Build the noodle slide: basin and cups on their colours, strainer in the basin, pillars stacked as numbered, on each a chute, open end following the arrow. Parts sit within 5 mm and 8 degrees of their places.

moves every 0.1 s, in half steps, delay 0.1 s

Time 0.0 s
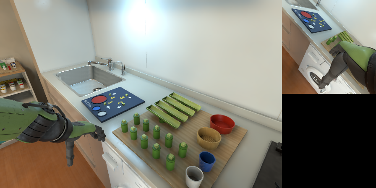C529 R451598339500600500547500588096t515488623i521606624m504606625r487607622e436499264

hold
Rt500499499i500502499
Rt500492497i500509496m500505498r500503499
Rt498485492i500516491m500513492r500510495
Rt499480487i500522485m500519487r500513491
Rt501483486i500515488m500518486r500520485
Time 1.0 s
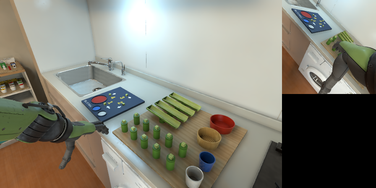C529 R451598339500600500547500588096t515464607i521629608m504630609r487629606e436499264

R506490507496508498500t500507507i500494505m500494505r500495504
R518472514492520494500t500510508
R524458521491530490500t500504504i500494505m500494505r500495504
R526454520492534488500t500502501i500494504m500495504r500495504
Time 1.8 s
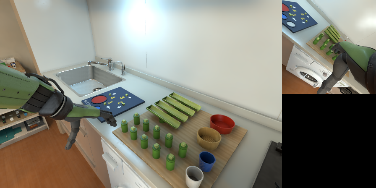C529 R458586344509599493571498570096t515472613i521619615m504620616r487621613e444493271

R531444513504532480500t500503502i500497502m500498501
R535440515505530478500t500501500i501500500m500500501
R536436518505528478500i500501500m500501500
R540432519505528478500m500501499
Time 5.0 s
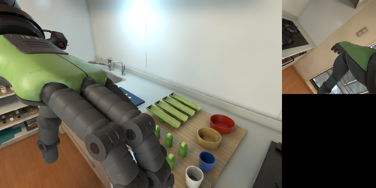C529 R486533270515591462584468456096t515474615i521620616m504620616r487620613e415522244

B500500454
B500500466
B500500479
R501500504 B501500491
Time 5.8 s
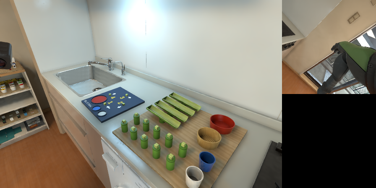C529 R478532248510592461576468443096t515474615i521620616m504620616r487620613e405522233

B556500500
B562500500
B565500500
B565500500
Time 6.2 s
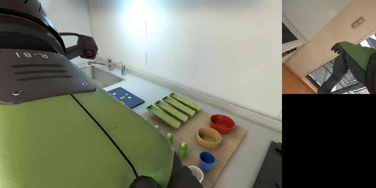C529 R499533257509591461576468444096t515474615i521620616m504620616r487620613e425522242

B561500500
B554500500
B545500501
B532500501
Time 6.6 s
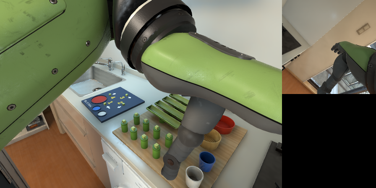C529 R523533267509591461576468444096t515474615i521620616m504620616r487620613e449522251

B518500500
B506500502
B500500510
B499500523
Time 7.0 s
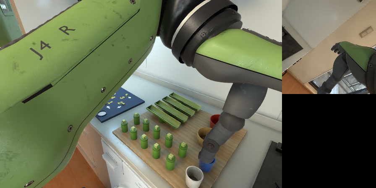C529 R532533271509591460576468444096t515474615i521620616m504620616r487620613e458522255

B500500537
R506502507 B500500549
B500500559
R501498504 B500500567
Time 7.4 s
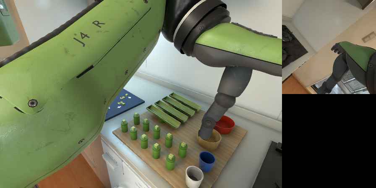C529 R538533284513592462581468451096t515474615i521620616m504620616r487620613e466522262

B500500574
R498498502500500500500 B500500578
B500500581
B500500580
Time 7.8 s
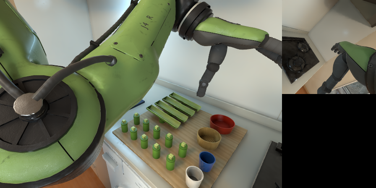C529 R547532317520592466590468469096t515474615i521620616m504620616r487620613e481523281

B500500578
B500500573
B500500566
B500500558
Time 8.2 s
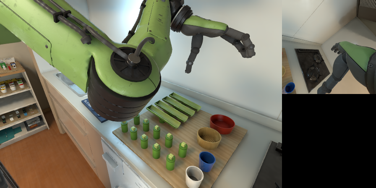C529 R550532354527592471594468490096t515474615i521620616m504620616r487620613e493523304

R499500498 B500500547
B500500536
B500500522
B500500510
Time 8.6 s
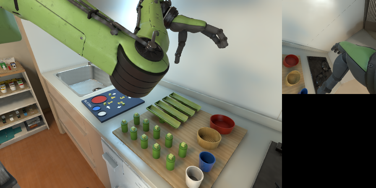C529 R547532377531592475595468503096t515474615i521620616m504620616r487620613e498522319

R499500497
hold
hold
hold
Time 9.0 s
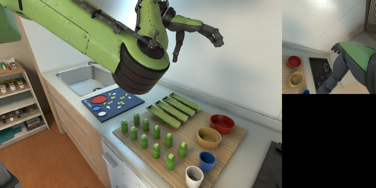C529 R546532380532591475595468505096t515474615i521620616m504620616r487620613e499522321

hold
R500502500
R500508500e500508500
R500518500e500518500
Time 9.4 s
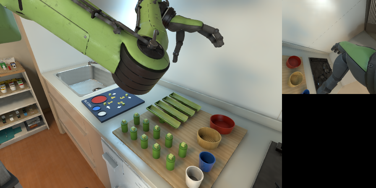C529 R546533380532591475595468505096t515474615i521620616m504620616r487620613e499522321

R500526500e500530500
R500536500e500538500
R499544502e500542500
R497552501e497546497
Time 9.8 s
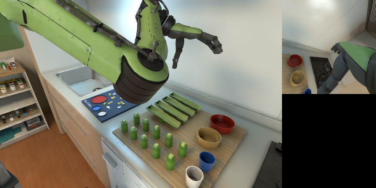C529 R546539379532592475595468505096t515474615i521620616m504620616r487620613e499528321

R498552499e497546497
R500550500e499546497
R500544500e500544500
R499544502e500544500
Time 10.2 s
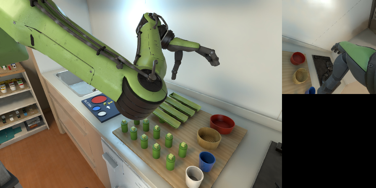C529 R546550379532592476595468505096t515474615i521620616m504620616r487620613e498537320

R499544502e500544500
R499544502e500546500
R500546500e500546500
R500546500e500546500
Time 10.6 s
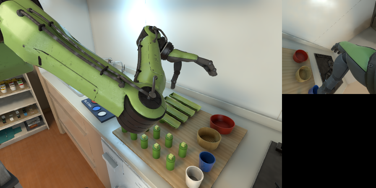C529 R546559380532592476595468505096t515474615i521620616m504620616r487620613e498547320

R500548500e500546500
R497546501e500546500
R497544501e499546502
R499544502e499546502
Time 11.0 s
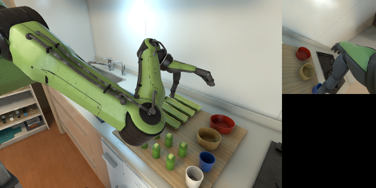C529 R546569379532592476595468505096t515474615i521620616m504620616r487620613e498556320

R499544502e500546500
R500548500e500546500
R500546500e500546500
R500546500e500546500
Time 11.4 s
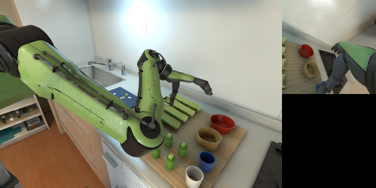C529 R546579379532592476595468505096t515474615i521620616m504620616r487620613e498566320

R499544502e500546500
R499546502e500546500
R499546502e500546500
R500546500e500546500
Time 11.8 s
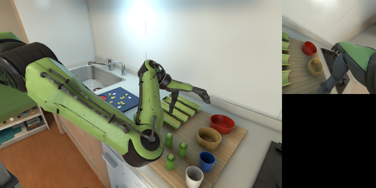C529 R546588380532592476595468505096t515474615i521620616m504620616r487620613e498576321

R500544500e500544500
R500536500e501542503
R500526500e503536503
R497518501e503524503
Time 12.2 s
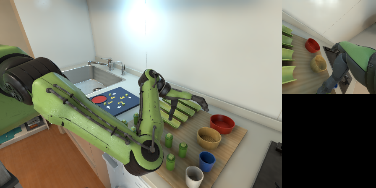C529 R546596379532592475595468505096t515474615i521620616m504620616r487620613e499585321

hold
R500502500
hold
hold
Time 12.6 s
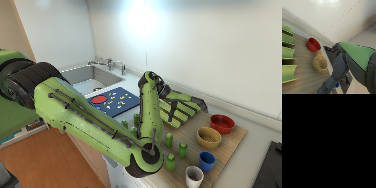C529 R546598380532592475595468505096t515474615i521620616m504620616r487620613e499588321

hold
R527506509503504503500
R555510519506508507500
R583514531508512512500
R598516535512512514500
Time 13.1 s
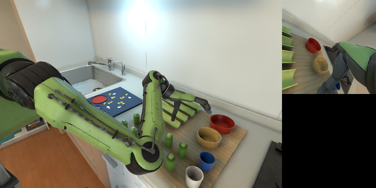C529 R551599381529593476596470501096t515474615i521620616m504620616r487620613e499589325

R608516537513512514500
R609516535515510515500
R607516535515506515500
R603516533515504515500
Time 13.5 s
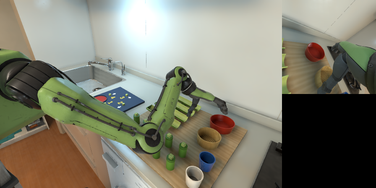C529 R572602389516597483598482491096t515474615i521620616m504620616r487620613e502588342

R595518532517502512500
R584522527518500510500
R561534520516500509500
R540542513512500507500
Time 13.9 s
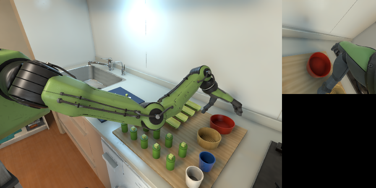C529 R591606395505600494599494488096t515474615i521620616m504620616r487620613e506577358

R519532506
hold
R500502500
hold
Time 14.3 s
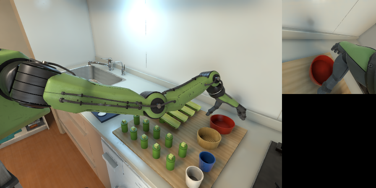C529 R596612397501600499599499488096t515474615i521620616m504620616r487620613e507572363

R499504502t500503502i500494504m500496503r500496503
R499520502t500505503i500493504r500495503
R497538501502502501500i500493504m500496503r500495503
R496540500t500503502i500493504m500495503r500495503
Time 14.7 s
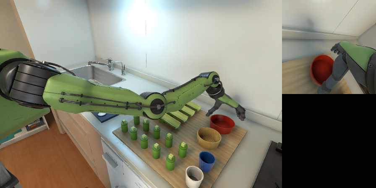C529 R596614397502600499599498488096t515476616i521615619m504617619r487617615e507573363

R498532499500500500500m500495503r500496503
R500520500t500502501i500495503m500495503r500496503
R500510500t500503502i500494503m500496503r500496503
Rt500503502m500496503r500495503
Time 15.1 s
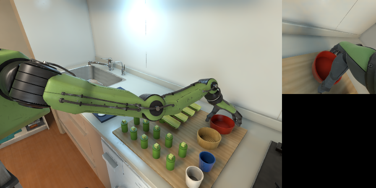C529 R596621397502600500599498488096t515480619i521609623m504612622r488612619e506574363

Rt500505503i500499500m500495502r500494502
R500502500500500500500t500506503m500494501r500494501
Rt500503502m500494501r500495500
Rt500501500m500495500r500495500
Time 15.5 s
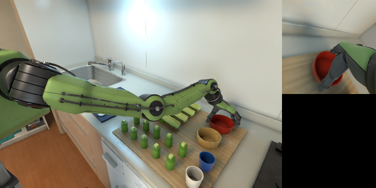C529 R596621397502600500599498488096t515482621i521608623m504606625r488605622e506575363

Rm500494500r500495500
Rt500509503i500497501m500499500r500497500
Rt501517506i500495502
Rt501522507i500492502m500498500
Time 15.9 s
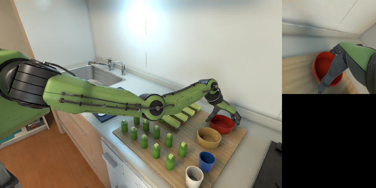C529 R596621397502600500599498488096t515480619i521606624m504602625r488599622e506574364

R498502499t501523507i500492503m500496501r500497500
R500496500t500521507m500495501
R500482500m500494501r500496501
R497464501t500519506i499490503
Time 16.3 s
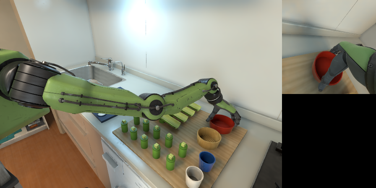C529 R596620398501600500599499488096t516484621i521607624m504604625r487601621e506574364

R482448507498502499500
R462444517498502499500
R435456531498502499500t498517505
R414472539
